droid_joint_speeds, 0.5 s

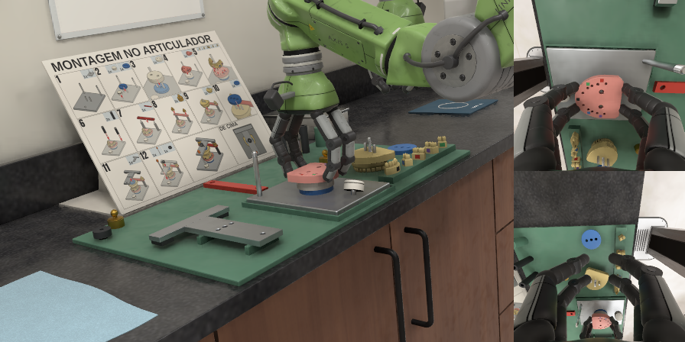R joints -11 -26 89 51 117 151 -53, 461 -122 141, 0 0 -100, -100 -2 0, 27, tips 18 -21 147, 18 21 147, -18 22 146, -18 -21 147. L joints -7 -18 58 72 120 148 -51, 455 150 58, -1 0 -100, 100 3 -1, 59, tips 18 38 146, 18 -37 147, -18 -37 147, -18 38 146. Torso joints 809. Base. Camera -199 929 327, 68 -68 -25, -72 -68 -13

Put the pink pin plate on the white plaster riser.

[0.00, 0.00, 0.00, 0.00, 0.00, 0.00, 0.00, 0.79, 0.000, 0.000, 0.000, 0.000, 0.000, 0.000, 0.000, 0.000, 0.000, 0.000, 0.000, 0.000, 0.00, 0.00, 0.00, 0.00, 0.00, 0.00, 0.00, 0.46, 0.000, 0.025, 0.002, 0.000, -0.034, 0.003, 0.000, -0.033, 0.003, 0.000, 0.033, 0.003, 0.000, 0.000, 0.000, 0.000]
